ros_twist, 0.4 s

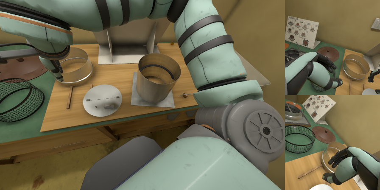R 468 52 181, -6 21 -98, 99 10 -4, 25, tips 13 20 105, 18 58 106, 3 58 105. L 454 233 284, 11 -74 -66, -93 -31 20, 27, tips 12 -20 105, 17 -59 105, 3 -59 105. Base. Head -32 49. Camera 161 -41 434, 39 -35 -85, -52 -84 11

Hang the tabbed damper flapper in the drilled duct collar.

right_twist: {linear: {x: -0.164, y: -0.139, z: -0.147}, angular: {x: -0.64, y: -0.01, z: -0.63}}
right_gripper: {position: 0.025}
right_thumb: {thumb_x: 0.000, thumb_y: 0.000, thumb_z: 0.000}
right_index: {index_x: 0.000, index_y: 0.000, index_z: 0.000}
right_middle: {middle_x: 0.000, middle_y: 0.000, middle_z: 0.000}
left_twist: {linear: {x: 0.000, y: 0.000, z: 0.000}, angular: {x: 0.00, y: 0.00, z: 0.00}}
left_gripper: {position: 0.026}
left_thumb: {thumb_x: 0.000, thumb_y: 0.000, thumb_z: 0.000}
left_index: {index_x: 0.000, index_y: 0.000, index_z: 0.000}
left_middle: {middle_x: 0.000, middle_y: 0.000, middle_z: 0.000}
cmd_vel: {linear: {x: 0.000, y: 0.000}, angular: {z: 0.000}}
head: {pan: 0.00, tilt: 0.00}
